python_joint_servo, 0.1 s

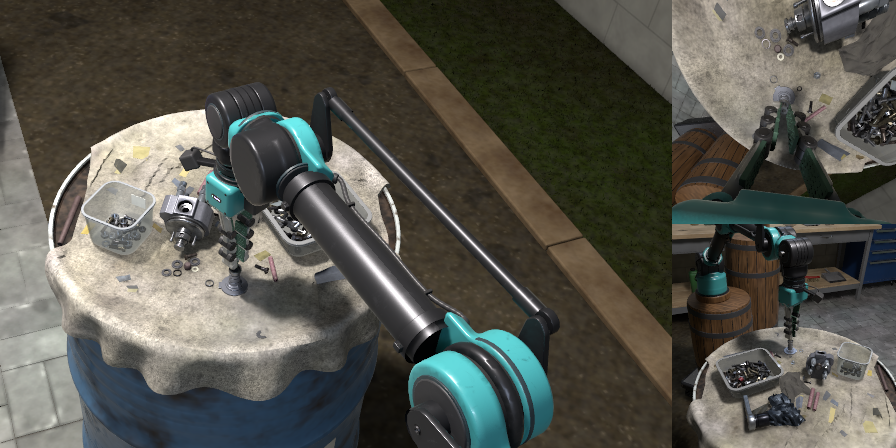R joints -53 51 91 0 90 162, 717 634 79, 0 0 -100, 94 -33 0, 10. Camera -99 260 1009, 70 19 -69, 36 -93 11
arm.servo_j([-0.924, 0.891, 1.582, 0.004, 1.569, 2.828])
arm.gripper.move(0.010)

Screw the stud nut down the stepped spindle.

arm.servo_j([-0.926, 0.887, 1.588, -0.003, 1.565, 2.831])
arm.gripper.move(0.025)
